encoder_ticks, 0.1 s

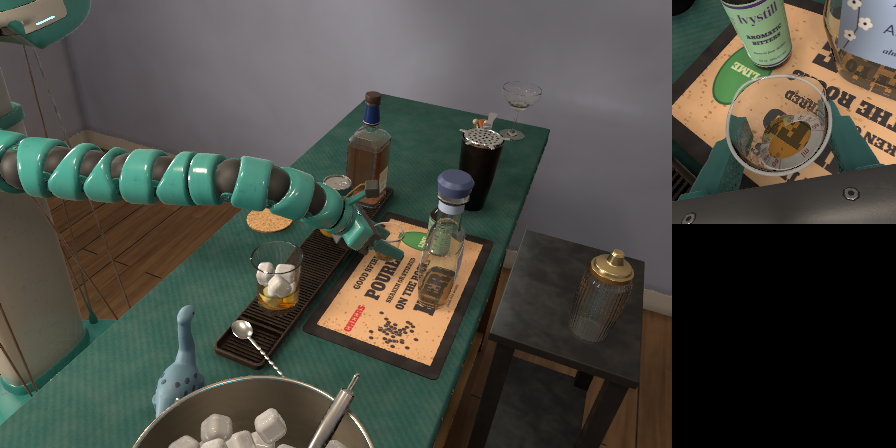R joints 3 30 -9 1 29 -17 -37, 932 98 50, 57 54 -62, 69 -72 0, 57. Torso joints 603. Camera 1197 -767 722, -33 75 -58, 90 43 4
2084,2390,1941,2063,2374,1856,1624,57,603

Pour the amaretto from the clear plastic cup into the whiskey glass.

2178,2403,1881,2066,2345,1848,1691,52,603
